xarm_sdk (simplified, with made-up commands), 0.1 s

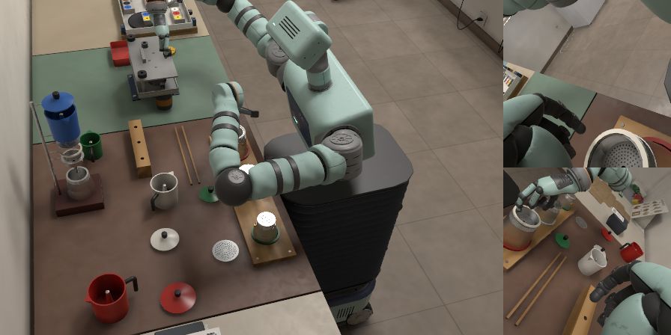R 468 -335 256, 0 0 -100, 10 100 0, 40, tips 13 4 97, 13 75 97, 6 37 62. L 312 -86 129, 1 0 -100, 34 94 0, 44, tips 13 -1 100, 13 -78 101, 5 -37 60. Base. Camera 655 1101 1177, -23 -67 -70, -96 28 4
right.set_servo_cartesian([468.1, -335.1, 256.2, 179.9, -0.1, 174.3])
right.set_gripper_position(418)
right.move_thumb(12.8, 3.6, 97.2)
right.move_index(12.7, 75.1, 97.3)
right.move_middle(5.5, 36.7, 62.1)
left.set_servo_cartesian([311.9, -86.4, 129.5, 179.8, 0.2, 159.9])
left.set_gripper_position(466)
left.move_thumb(12.5, -0.8, 100.4)
left.move_index(12.6, -78.2, 101.0)
left.move_middle(5.1, -37.0, 59.7)
base.move(0.0, 0.0, 0.0)

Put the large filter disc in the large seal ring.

right.set_servo_cartesian([468.0, -335.1, 256.2, 180.0, -0.1, 174.3])
right.set_gripper_position(414)
right.move_thumb(12.7, 3.8, 97.0)
right.move_index(12.7, 75.2, 97.0)
right.move_middle(5.5, 36.8, 61.7)
left.set_servo_cartesian([312.5, -86.4, 146.5, 179.7, 0.2, 159.9])
left.set_gripper_position(469)
left.move_thumb(12.5, -1.4, 100.1)
left.move_index(12.6, -78.2, 100.6)
left.move_middle(5.1, -36.6, 61.3)
base.move(0.1, 0.0, 0.0)
